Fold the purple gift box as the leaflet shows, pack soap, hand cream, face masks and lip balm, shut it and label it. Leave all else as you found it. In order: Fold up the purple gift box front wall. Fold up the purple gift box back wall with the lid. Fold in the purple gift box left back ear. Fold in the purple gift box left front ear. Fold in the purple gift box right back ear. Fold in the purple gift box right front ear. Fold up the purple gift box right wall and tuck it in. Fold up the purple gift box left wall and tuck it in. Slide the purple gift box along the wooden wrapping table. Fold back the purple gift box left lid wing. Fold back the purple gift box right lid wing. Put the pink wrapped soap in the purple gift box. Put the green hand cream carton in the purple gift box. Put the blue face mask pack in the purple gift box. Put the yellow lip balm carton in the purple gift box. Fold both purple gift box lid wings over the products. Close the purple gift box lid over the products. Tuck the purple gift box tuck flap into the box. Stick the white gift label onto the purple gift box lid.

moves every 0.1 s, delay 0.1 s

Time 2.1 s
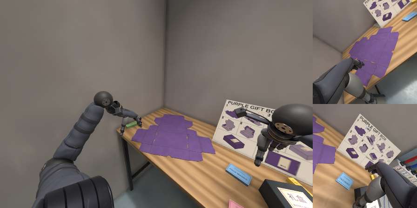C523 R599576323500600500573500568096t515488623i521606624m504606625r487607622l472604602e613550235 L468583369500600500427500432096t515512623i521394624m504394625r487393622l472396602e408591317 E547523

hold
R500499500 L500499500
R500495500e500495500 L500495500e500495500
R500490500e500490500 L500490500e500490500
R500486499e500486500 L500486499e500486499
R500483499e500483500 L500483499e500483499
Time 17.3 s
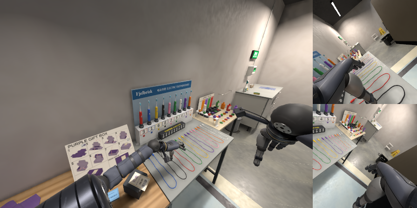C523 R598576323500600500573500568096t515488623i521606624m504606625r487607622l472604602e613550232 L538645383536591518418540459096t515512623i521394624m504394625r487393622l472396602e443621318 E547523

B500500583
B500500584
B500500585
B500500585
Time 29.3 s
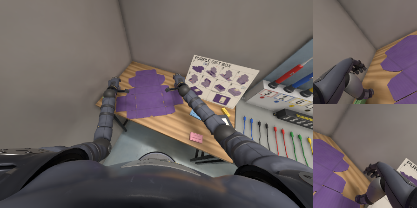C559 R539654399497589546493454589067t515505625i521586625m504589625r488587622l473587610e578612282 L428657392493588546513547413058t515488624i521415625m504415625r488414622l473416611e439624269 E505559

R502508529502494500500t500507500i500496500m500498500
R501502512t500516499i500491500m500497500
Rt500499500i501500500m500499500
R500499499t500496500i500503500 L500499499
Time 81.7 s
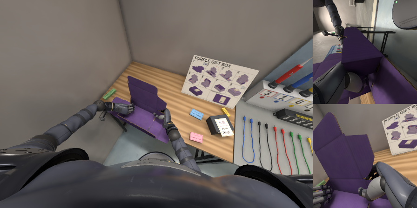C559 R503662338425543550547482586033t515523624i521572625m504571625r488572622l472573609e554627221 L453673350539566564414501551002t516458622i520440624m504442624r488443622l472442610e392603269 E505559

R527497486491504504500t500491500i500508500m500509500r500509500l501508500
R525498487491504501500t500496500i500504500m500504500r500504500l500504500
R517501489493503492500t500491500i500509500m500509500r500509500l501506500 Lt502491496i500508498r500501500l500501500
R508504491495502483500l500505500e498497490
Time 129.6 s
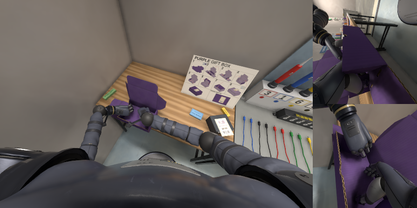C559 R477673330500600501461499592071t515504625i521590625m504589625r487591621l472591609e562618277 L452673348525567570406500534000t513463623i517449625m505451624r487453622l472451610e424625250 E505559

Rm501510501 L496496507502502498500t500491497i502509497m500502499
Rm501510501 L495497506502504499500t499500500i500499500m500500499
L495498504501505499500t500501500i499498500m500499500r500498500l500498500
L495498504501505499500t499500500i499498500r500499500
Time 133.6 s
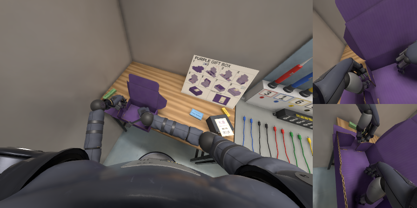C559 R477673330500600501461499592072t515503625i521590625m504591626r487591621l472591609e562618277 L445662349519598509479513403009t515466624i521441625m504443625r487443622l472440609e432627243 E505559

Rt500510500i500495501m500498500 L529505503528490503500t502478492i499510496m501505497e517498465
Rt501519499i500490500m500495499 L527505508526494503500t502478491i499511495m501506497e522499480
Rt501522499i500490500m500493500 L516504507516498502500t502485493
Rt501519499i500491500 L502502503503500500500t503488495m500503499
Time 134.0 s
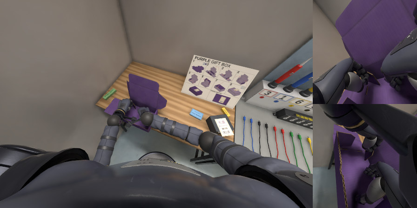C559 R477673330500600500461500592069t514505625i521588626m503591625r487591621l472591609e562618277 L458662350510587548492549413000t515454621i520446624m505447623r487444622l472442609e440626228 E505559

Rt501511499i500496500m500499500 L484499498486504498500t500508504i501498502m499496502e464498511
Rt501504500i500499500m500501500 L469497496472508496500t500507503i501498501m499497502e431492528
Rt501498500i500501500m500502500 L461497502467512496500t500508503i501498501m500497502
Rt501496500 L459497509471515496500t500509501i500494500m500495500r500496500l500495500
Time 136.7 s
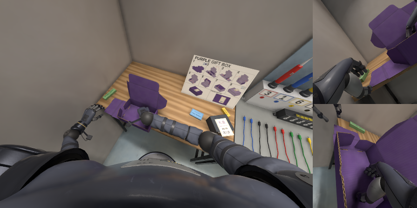C559 R477673330500600500460500592063t515510625i521589625m504588625r487591621l472591609e562618277 L404666338529571565473571435040t515481624i521426625m504426625r487425622l472423609e418622231 E505559

L520485498471514493500t500505500i500495500m500495500r500496500l500496500
L526489495468515491500t500509500i500491500m500491500r500491500l500492500
L530498493470512491500m500495500r500494500
L533507491474509491500
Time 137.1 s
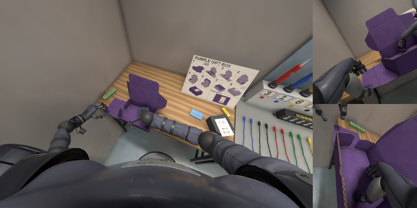C559 R477673330500600500460500592063t515510625i521589625m504588625r487591621l472591609e562618277 L412663336543584533466549420052t515487624i521420625m504419625r487419622l472417609e401613231 E505559

L536512490478506492500
L537509493487504495500
L537502496
L535500491e504501489
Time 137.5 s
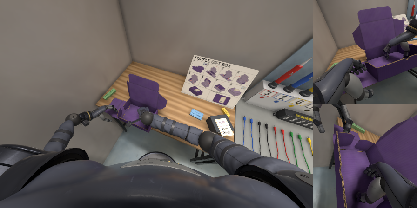C559 R477673330500600500460500592063t515510625i521589625m504588625r487591621l472591609e562618277 L428666330554584501461526412060t514491624i521416625m504416625r487415622l472414609e395609236 E505559

L531501482
L523501473
L516502469
L508501480
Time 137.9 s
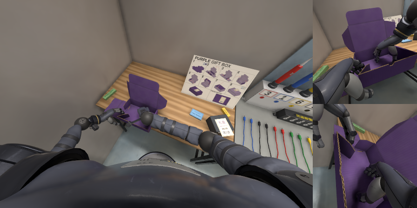C559 R477673330500600500460500592063t515510625i521589625m504588625r487591621l472591609e562618277 L441666323554584500461526412060t514491624i521415625m504416625r487415622l472414609e396609228 E505559

L501501497i500501501
L491500520
L481499536
L468498535501499500500i500502500
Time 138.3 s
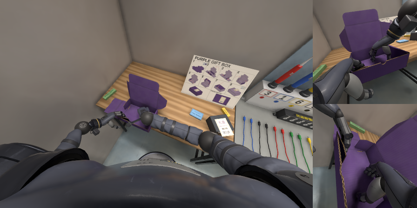C559 R477673330500600500460500592063t515511625i521589625m504589625r487591621l472591609e562618277 L441666321554584501461526412061t515491624i521415626m504416625r487415622l472414609e397609227 E505559

L458497525504498501500t500495500m500504500r500504500l500504500
L451492515513496505500i500503499
L451488510522493509500t500495500i500504499m500505500r500505500l500504500
L459495507526491509500t500496500i500505500m500504500r500504500l500503500
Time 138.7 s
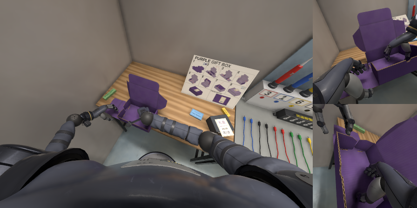C559 R477673330500600499460501592064t515510625i521589625m504588625r487591621l472591609e562618277 L424664333552585510463533413055t515488624i521417626m504419625r487418622l472417609e396610234 E505559

L467504507527489509500t500498500i500501500m500501500r500506500l500505500
L472511507528488508500t501490499i500505500m500502500
L477513507526488507500t501500500i500502500m500501500
L487510504516492505500t501491499i500506499m500504499
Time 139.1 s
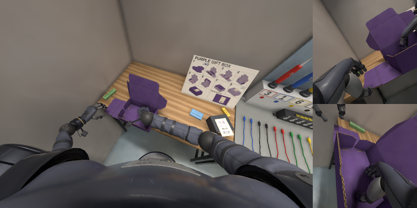C559 R477673330500600500460501592063t515510625i521589625m504588625r487591621l472591609e562618277 L407664337536578552469562428046t515483624i521422625m504422625r487424622l472422609e410618229 E505559

Lt500501500i500502500m500503500
Lt500493499i500503500m500502500
L500501501500500500500t499503501i500500501
hold
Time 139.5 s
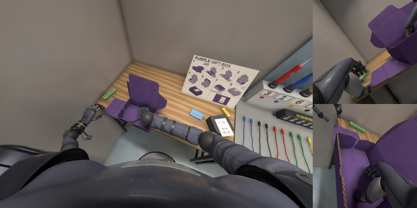C559 R477673330500600500460500592063t515510625i521589625m504588625r487591621l472591609e562618277 L404666338528571565471570435037t516478624i521426625m504426625r487425622l472423609e418622231 E505559

hold
L503516507
L506529515500499500500
L508520520
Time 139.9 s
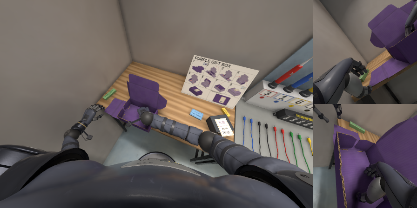C559 R477673330500600500460500592063t515511625i521589625m504588625r487591621l472591609e562618277 L404669340528571565471571435040t515481625i521426626m504426625r487425622l472423609e419622234 E505559

L508505520
L506493514499500500500e497499503
L504485507e494498494
L502479503
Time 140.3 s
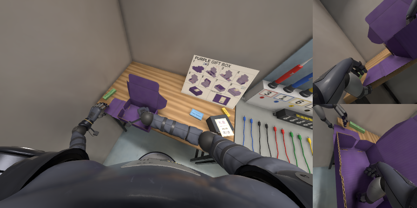C559 R477673330500600499460500592063t515510625i521589625m504588625r487591621l472591609e562618277 L407672347528571565472571435040t515481625i521426626m504426625r487425622l472423609e420624240 E505559

L503474502t500502500i500497500m500497501r500497500l500497500
L506470502t500503500
L510468502500500498500t500503500i500496500m500496500r500496500l500497500
L513468500498500495500t501503500i500496500m500496500r500496500l500497500
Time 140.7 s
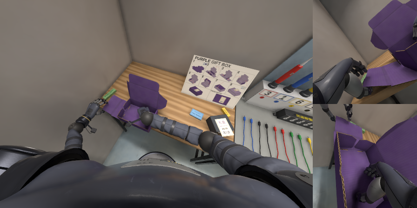C559 R477673330500600500460501592063t515510625i521589625m504588625r487591621l472591609e562618277 L409661348528571565472570435046t515485625i521424626m504423626r487423622l472420609e418622235 E505559

L515469498496500492500e488492484
L519473495496500491500e489491483
L523477492497500491500t501501499i500498500m500498500r500498500l500498500
L526481490497500491500
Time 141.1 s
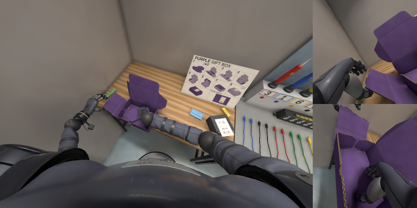C559 R477673330500600499460501592063t515510625i521589625m504588625r487591621l472591609e562618277 L416648346535571561479570431054t515489625i521420626m504420626r487419622l472418610e414619227 E505559

L529485490496500491500t501503500i500496500m500496500r500496500l501496500
L530490491492501493500t501503500r500497500
L530494492489503496500
L524499495486503500500
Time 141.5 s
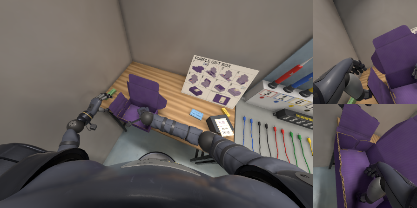C559 R477673330500600500460500592063t515510625i521589625m504588625r487591621l472591609e562618277 L428641342544570556487566426060t514491624i521416626m504416626r487416622l473413610e411616221 E505559

L517502499484502504500e454473514
L514502501483502506500e474487518
L513504504480502508500e495504524
L511507506477502511500e503510532
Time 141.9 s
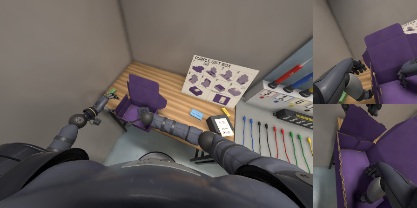C559 R477673330500600500460501592063t515510625i521589625m504588625r487591621l472591609e562618277 L438641339542583536481547414061t514491624i521416626m504415626r487415622l473413610e395607225 E505559

L505505505483500508500t502501501e502507525
hold
Lt503500501
hold
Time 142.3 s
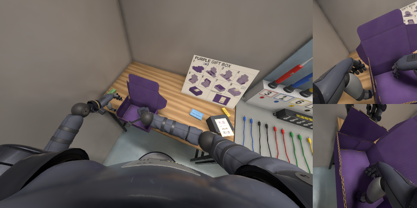C559 R477673330500600499460501592064t515510625i521589625m504588625r487591621l472591609e562618276 L440643340533593515476524406061t514491624i521416626m504415626r487415622l473413610e395609234 E505559

Lt503501500
Lt504501500
L502501500500501501500
L513502496503509508500
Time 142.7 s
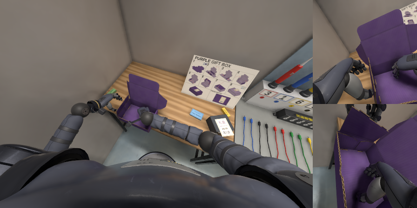C559 R477673330500600500460501592063t515510625i521589625m504588625r487591621l472591609e562618277 L440643340533593515476524406060t515491625i521416626m504415626r487415622l473413610e396609234 E505559

L526504492507519516500
L524507495506526520500
L515510501502530522500t504501500
L505512507499532523500e483484546
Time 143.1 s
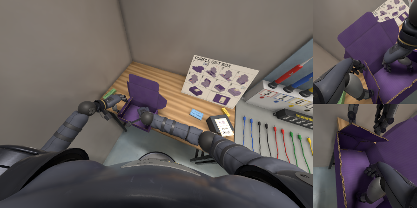C559 R477673330500600500460500592063t515511625i521589625m504588625r487591621l472591609e562618277 L447645338514598515443520420061t517492625i521416626m504415626r487415622l473413610e392607240 E505559

L499512509498532522500t499499500e490486546
L497508507498521514500t498499500
Lt498499500
L500501500499501501500
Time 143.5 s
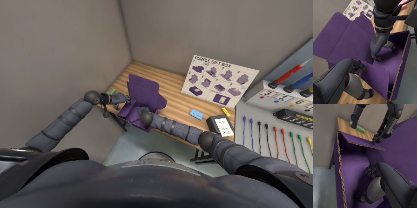C559 R477673330500600499460501592064t515510625i521589625m504588625r487591621l472591609e562618277 L447649340493599512415500447061t516491625i521415626m504415626r487415622l473413610e387601257 E505559

L500501500t499500500
L500501501500500500500
hold
L500502501500502500500i501501500
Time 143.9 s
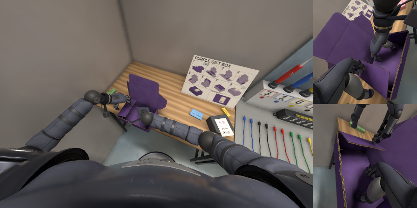C559 R477673330500600500460501592063t515510625i521589625m504588625r487591621l472591609e562618277 L447649340493599512415500447060t515491625i521415626m504415626r487415622l473413610e387601257 E505559

L501505504504515501500
L502509507508531502500t500498500i501503500m500502500r500502500l500502500
L502511509510537502500t500495500i500502500
L502512509511538502500t500487499i500505500m500504499
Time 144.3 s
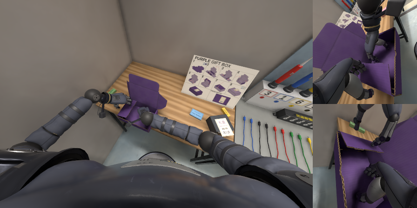C559 R477673330500600500460501592063t515510625i521589625m504588625r487591621l472591609e562618277 L448651342496598522403501476058t515490625i521417626m504416626r487416622l473415610e386599261 E505559

L502514510510539501500t500500499i500501500m500501500e512506520
L503518510509539501500t500499500i500503500m500503500r500503500l500502500
L502524508507528503500t500499500m500501500r500504500l500504500
L500529506506515506500t500489499i500504499m500503499r500507500l500506500
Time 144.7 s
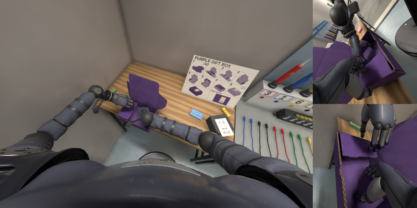C559 R477673330500600500460501592063t515510625i521589625m504588625r487591621l472591609e562618277 L449658346511593534405499532050t515485624i521420625m504419625r487419622l473417610e390600270 E505559

L499530502505506508500t501477496i500511499m500506499l499505500
L500528499504502508500t502474494i500514498m500507499r500504500
L501520499t502480495i500510499l500502500
L502511498t504477493i500509498m500507499r500505500l500506500
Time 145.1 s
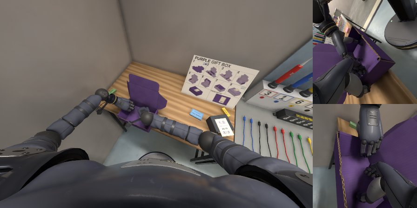C559 R477673330500600500460501592063t515510625i521589625m504588625r487591621l472591609e562618277 L448669348504592540409487540030t514473623i520431624m504426624r487425622l472422610e394603272 E505559

L504505498499500499500t504476493i500507499m500507499r500506500l500506500
L504504498498500498500t505475492i500508499l500505500
Lt505474491i500510498m500504499r500504500l500504500
L504504499498500498500t505472490i500511497m500503499
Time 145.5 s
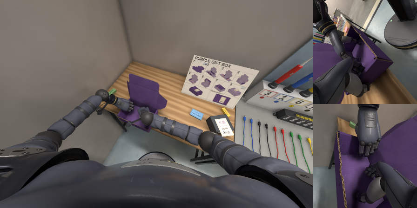C559 R477673330500600500460500592064t515510625i521589625m504588625r487591621l472591609e562618277 L448670348505592539409488540023t514471623i520433624m504433623r487431622l472429610e395604272 E505559

L504504499498500498500m500503500
L504504499498500497500t506471489i500512497
L503503499497500495500t506470488
L502503499496500493500i500513497m500503499
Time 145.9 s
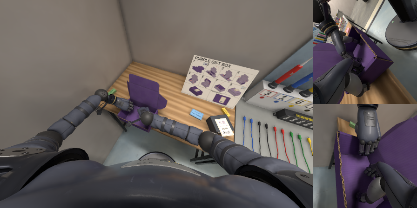C559 R477673330500600500460500592064t515510625i521589625m504588625r487591621l472591609e562618277 L448670348508592538408492540022t514470623i520433624m504434624r487433622l472431610e395604273 E505559

L502503499496501492500t507470487i500514495m500504498
L502503499496501492500t507470487i500516495
L502502500495500492500t507470487m501505498
L502502499495500491500t508470487m501505498
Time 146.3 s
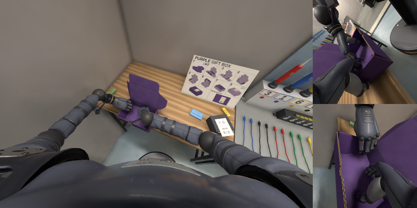C559 R477673330500600500460501592064t514509625i521589625m504587625r487591621l472591609e562618277 L447670348518593533408504540018t513467622i521433624m504434623r487433622l472431610e396605273 E505559

L501502499496500491500i499516495m500506498
L501502499496500492500t508468486i499519494m500510497r500504500l500504500
L500501500496500493500i499520493m500511496r500505500l500505500
L500500501497500493500t508472486i499518493m500511496r500505500
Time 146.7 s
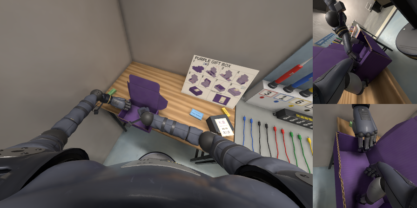C559 R477673330500600500460500592068t514505625i521589625m504587625r487591621l472591609e562618277 L446670348529591528410517539004t514458620i521440623m504438623r487435622l472433610e398606275 E505559

L501500501498500495500t508472485i499517493m500511496r500504500l501504499
Li500517493r501507498l501505499
Lr501507497
Ll501504499
hold
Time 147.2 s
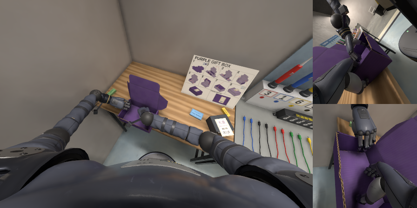C559 R477673330500600500460500592068t514505625i521589625m504587625r487591621l472591609e562618277 L446670348534590526411522540003t514459621i521441623m503440623r488438622l472435610e400606276 E505559

hold
L500500501499499498500
L500500500498499496500
L499500500498498495500
L499500500498498494500
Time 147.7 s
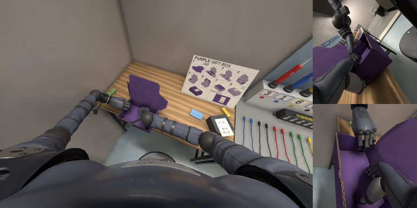C559 R477673330500600500460500592068t514505625i521589625m504587625r487591621l472591609e562618277 L446670348536590525411525539003t514459621i521442623m503440623r488438622l472434609e400606277 E505559

hold
L499499501500499499500t510471485i499515494m501511495r500506498l500504499
L501501500502499506500
L502502499506499513500
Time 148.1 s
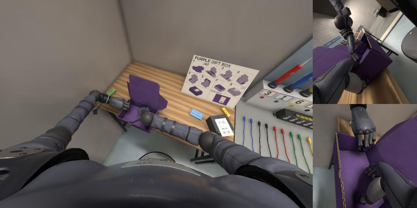C559 R477673330500600500460500592068t514505625i521589625m504587625r487591621l472591609e562618277 L446670348537590524412526539003t514458621i521441624m504439623r487437622l472433609e401606277 E505559

L503504498507499516500
L504506498507499515500t509472485i499517493m501512494
L503506498504499509500
hold
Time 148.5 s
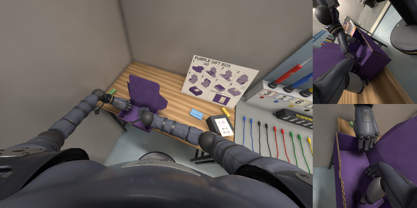C559 R477673330500600500460500592068t514506625i521589625m504587625r487591621l472591609e562618277 L446670348516592535408501540003t515459621i520441624m504441623r487440621l472437609e396605274 E505559

hold
L501506500499500500500t507477489i501512495m500507496r500502499l500501500
Lt502492497i500504499m500502499r500501500l500501500
Lt500501500i500499500m500499500r500499500l500499500
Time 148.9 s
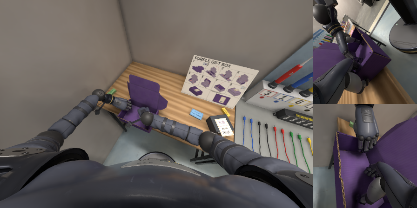C559 R477673330500600500460500592068t514505625i521589625m504587625r487591621l472591609e562618277 L446670348515593535408500540004t515460622i520441624m504441622r487440621l472438608e396605273 E505559

Lt500502500i499498500m500498500r500498500l500497500
Lr500497500
Lr500498500
L500501500502500499500t501501499i500497500m500498500r500497500l500497500
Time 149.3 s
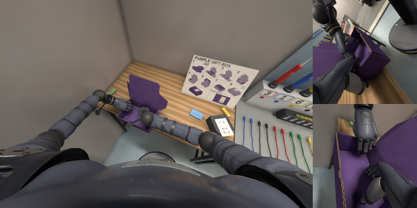C559 R477673330500600500460500592068t514505625i521589625m504587625r487591621l472591609e562618277 L446671348515593534408500540009t514463622i519439624m504439622r487438621l472435609e396605273 E505559

L499499500511500496500i500499500m500500501
L499496501520499492500
L498494501523499489500i500501500m500501500
L498496501523500490500
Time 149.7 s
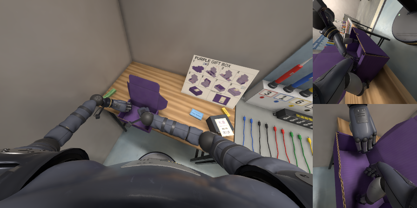C559 R477673330500600500460500592068t514505625i521589625m504587625r487591621l472591609e562618277 L447669348522582552408500539011t515465621i519438624m504439623r487435621l473432609e394606266 E505559

L499501501517500493500t500503501i500499500m500499500r500499500e503507479
L499505502510500496500
L499507502506500497500t500505502i501498501m500498501r500499500
L500508501505500498500
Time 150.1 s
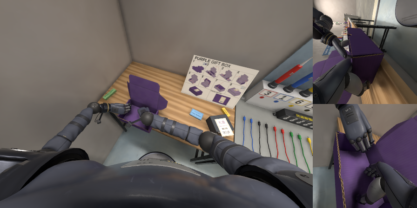C559 R477673330500600500460500592068t514505625i521589625m504587625r487591621l472591609e562618277 L446669349530566569408500539014t515467622i519438624m504438623r487435621l473432609e395609256 E505559

L499510500505500499500t500503501i501498501m500498501l500499501
L498514499504500498500t500503501m500497501r500499501
Li501498500
L498511500502501500500m500498501
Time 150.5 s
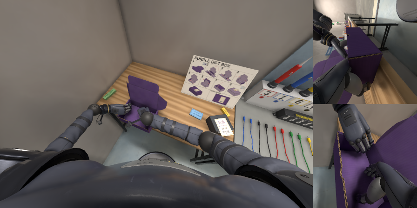C559 R477673330500600500460500592067t514507625i521590625m504588625r487591621l472591609e561618278 L446669350530562572408501538021t515471624i520435625m504435624r487434622l473431609e396611255 E505559

L499502500498501501500
L500493500495501502500t500501500
L501491502497501501500
hold
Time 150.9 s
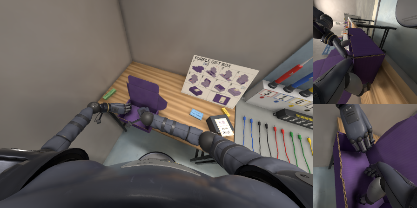C559 R477673330500600500460500592067t514505625i521588625m504587625r487591621l472591609e562618277 L447668349528568567408500539023t515472624i521434625m504434625r487433622l473431609e395609256 E505559

hold
hold
L500501501500500500500
hold
hold
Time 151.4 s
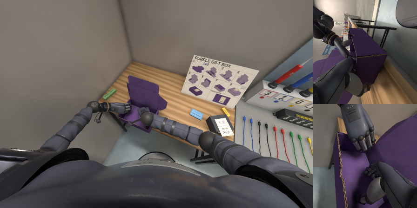C559 R477673330500600500460500592067t514505625i521588625m504587625r487591621l472591609e562618277 L447667349529568567408500539024t515473624i521434625m504434625r487433622l473431609e394608256 E505559

L499499499497500501500t500499500i500501500m500501500r500501500l500501500
L498498497494501503500t501495499r500503500l500503500
L498498496492501503500t500498500m500503500
L497498496492500503500t501493498i500503499m500502499
